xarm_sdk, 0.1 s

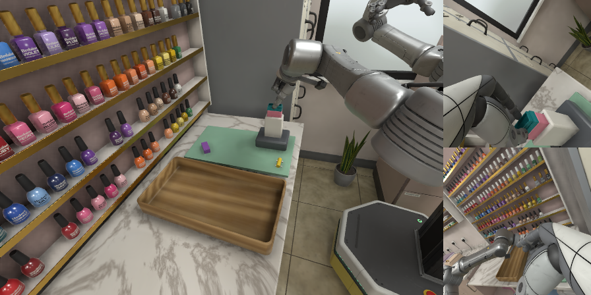R 332 15 437, -17 90 -40, 98 18 -1, 104, tips 9 -10 133, 25 112 135, 7 113 135, -11 113 131. L 618 167 186, 41 2 -91, -15 99 -4, 8, tips 16 -33 134, 17 -67 136, 7 -48 68, -12 -47 60. Base. Camera 411 856 534, 44 -67 -60, -86 -50 -9
right.set_servo_cartesian([332.4, 14.5, 437.2, -178.8, -66.6, 99.4])
right.set_gripper_position(850)
right.move_thumb(8.8, -10.0, 133.1)
right.move_index(24.9, 112.3, 134.9)
right.move_middle(6.5, 112.7, 135.3)
right.move_ring(-11.4, 113.1, 131.3)
left.set_servo_cartesian([618.3, 166.6, 186.5, -177.3, 24.0, -170.3])
left.set_gripper_position(69)
left.move_thumb(15.7, -33.3, 133.8)
left.move_index(16.9, -67.4, 135.6)
left.move_middle(6.7, -48.5, 67.9)
left.move_ring(-11.5, -47.0, 60.1)
base.move(0.0, 0.0, 0.0)

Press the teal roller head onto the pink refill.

right.set_servo_cartesian([332.3, 14.2, 437.0, -179.0, -66.5, 99.6])
left.set_servo_cartesian([604.6, 181.3, 199.3, -176.3, 23.3, -164.4])
left.set_gripper_position(122)
left.move_thumb(14.7, -27.3, 133.8)
left.move_index(15.9, -73.4, 135.6)
left.move_middle(6.7, -47.5, 70.9)
left.move_ring(-11.5, -45.0, 63.1)
base.move(0.2, -0.1, 0.0)
